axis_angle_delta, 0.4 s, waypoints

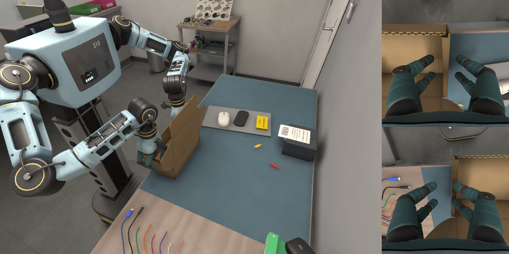R 398 -146 891, 0 -7 -100, 10 99 -7, 27, tips 19 -23 131, 19 21 130, -19 21 130, -19 -23 131. L 419 81 860, 14 -1 -99, 10 100 0, 38, tips 18 26 131, 19 -28 131, -19 -28 131, -19 27 131. Base. Camera 725 -505 1467, -32 67 -67, 92 38 -6

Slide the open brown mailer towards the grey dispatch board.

right position: 0.0 -0.2 -0.5; rotation: -0.99 0.09 0.11 0.9; gripper: 3.6; thumb: 0.0 0.0 0.0; index: 0.0 0.9 0.4; middle: 0.0 1.0 0.3; ring: 0.0 0.0 0.0
left position: 0.1 -0.1 0.0; gripper: 2.3; thumb: 0.0 -0.8 0.0; index: 0.0 0.8 0.0; middle: 0.0 0.8 0.0; ring: 0.0 -0.6 0.0
